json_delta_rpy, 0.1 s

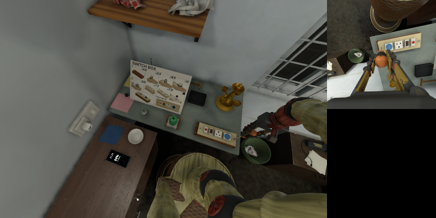R 324 -182 218, 0 0 -100, 23 97 0, 30. Base. Camera 34 206 855, 44 12 -89, 26 -97 0

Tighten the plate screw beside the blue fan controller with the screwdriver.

{"arm": {"position": {"x": 1.0, "y": -2.7, "z": -0.2}, "rotation": {"roll": 0.1, "pitch": 0.0, "yaw": 12.1}, "grip": 0.16}}
